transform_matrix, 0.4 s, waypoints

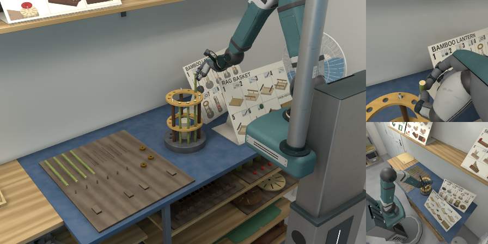R 573 89 1142, 39 54 -75, 82 -57 1, 0, tips 19 36 107, 20 55 108, 6 45 63. Base. Camera -671 948 1764, 74 -47 -48, -54 -84 -2
matrix: 0.423 0.818 0.389 0.573 0.619 -0.574 0.535 0.089 0.661 0.014 -0.750 1.142; gripper: 0.000; thumb: 0.019 0.036 0.107; index: 0.020 0.055 0.108; middle: 0.006 0.045 0.063
base: 0.000 0.000 0.000

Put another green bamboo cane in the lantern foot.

matrix: 0.423 0.819 0.389 0.573 0.619 -0.574 0.536 0.089 0.662 0.014 -0.750 1.132; thumb: 0.020 0.044 0.103; index: 0.021 0.047 0.104; middle: 0.006 0.044 0.063
